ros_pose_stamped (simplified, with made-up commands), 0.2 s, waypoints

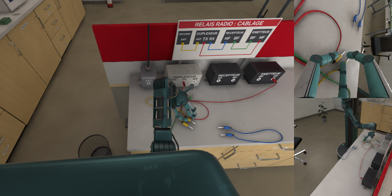R 276 424 36, 54 -47 -69, -30 -88 36, 24, tips 0 -21 153, 17 10 152, -17 10 153. Base. Head 86 52. Camera 36 75 653, 4 61 -79, 100 -7 0
pose: {position: {x: 0.2757, y: 0.4237, z: 0.0364}, orientation: {x: 0.916, y: -0.086, z: 0.317, w: 0.228}}
gripper: {position: 0.0240}
thumb: {thumb_x: 0.0000, thumb_y: -0.0208, thumb_z: 0.1527}
index: {index_x: 0.0172, index_y: 0.0099, index_z: 0.1524}
middle: {middle_x: -0.0175, middle_y: 0.0101, middle_z: 0.1528}
base: {forward: 0.0000, left: 0.0000, turn_left: 0.000}
head: {pan: 1.499, tilt: 0.909}

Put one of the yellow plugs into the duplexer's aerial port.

pose: {position: {x: 0.2769, y: 0.4237, z: 0.0236}, orientation: {x: 0.916, y: -0.085, z: 0.318, w: 0.228}}
gripper: {position: 0.0182}
thumb: {thumb_x: 0.0000, thumb_y: -0.0168, thumb_z: 0.1527}
index: {index_x: 0.0142, index_y: 0.0084, index_z: 0.1524}
middle: {middle_x: -0.0134, middle_y: 0.0076, middle_z: 0.1528}
head: {pan: 1.496, tilt: 0.909}
